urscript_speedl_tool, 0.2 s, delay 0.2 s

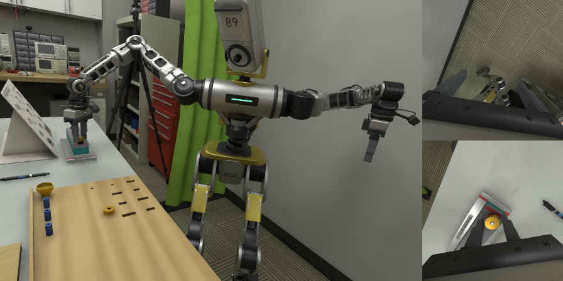R -496 345 955, 0 100 0, -14 0 -99, 38. L 564 234 779, 0 100 0, -60 0 -80, 110. Base. Camera 441, 3 30 95, 99 -11 0

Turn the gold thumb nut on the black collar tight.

speedl(in_tool([0.000, 0.000, 0.000, 0.00, 0.00, -2.06]), a=5) # right
rq_move(167) # right
speedl(in_tool([0.000, 0.000, 0.000, 0.00, 0.00, 0.00]), a=5) # left
rq_move(0) # left
set_base([0.000, 0.000, 0.00])
